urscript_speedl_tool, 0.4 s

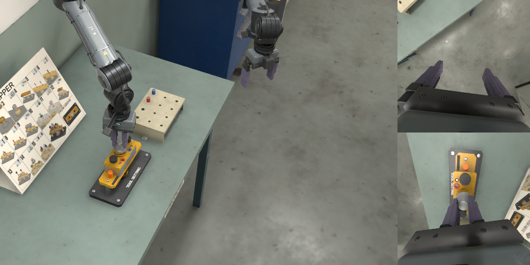R -145 1290 1192, 0 100 0, -99 0 10, 23. L 298 1168 1405, 0 100 0, 88 0 47, 94. Base. Camera 1461, 6 72 70, 100 -8 0

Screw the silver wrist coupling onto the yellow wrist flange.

speedl(in_tool([0.000, -0.001, 0.014, 0.00, 0.00, 0.00]), a=5) # right
rq_move(254) # right
speedl(in_tool([0.000, 0.000, 0.000, 0.00, 0.00, 0.00]), a=5) # left
rq_move(0) # left
set_base([0.000, 0.000, 0.000])
